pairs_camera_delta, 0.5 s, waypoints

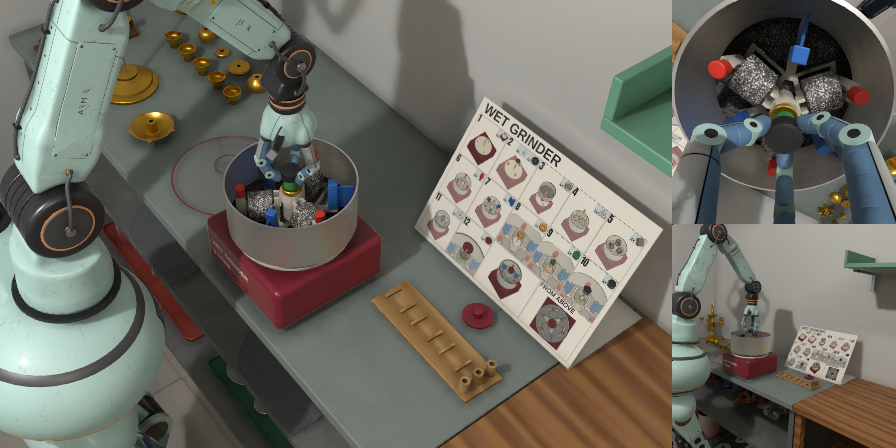R -78 -91 1619, 0 69 73, -73 -50 47, 29, tips 0 -22 146, 20 11 146, -19 12 146. Base. Camera 1365, 0 -69 -73

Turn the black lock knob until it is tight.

position x=+0 y=-1 z=-1 rotation rx=+0.1 ry=+39.7 rz=+41.8 grip=-15 thumb thumb_x=+0 thumb_y=+23 thumb_z=-12 index index_x=-31 index_y=-15 index_z=-20 middle middle_x=+30 middle_y=-19 middle_z=-21 | base forward=+0 left=+0 turn_left=+0.0
